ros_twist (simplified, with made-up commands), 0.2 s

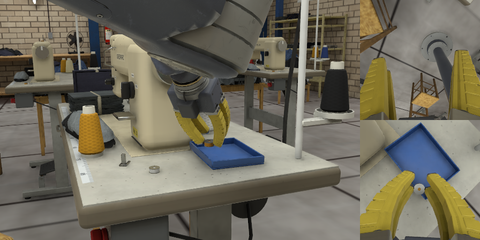R 862 -68 893, 59 6 -81, 10 -100 0, 21. L 473 234 1120, 0 0 -100, 0 -100 0, 110. Camera 177 -462 1094, 80 56 -20, 57 -82 -2

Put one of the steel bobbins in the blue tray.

right_twist: {linear: {x: 0.163, y: -0.034, z: -0.039}, angular: {x: 0.00, y: -0.09, z: -0.02}}
right_gripper: {position: 0.019}
left_twist: {linear: {x: 0.000, y: 0.000, z: 0.000}, angular: {x: 0.00, y: 0.00, z: 0.00}}
left_gripper: {position: 0.110}
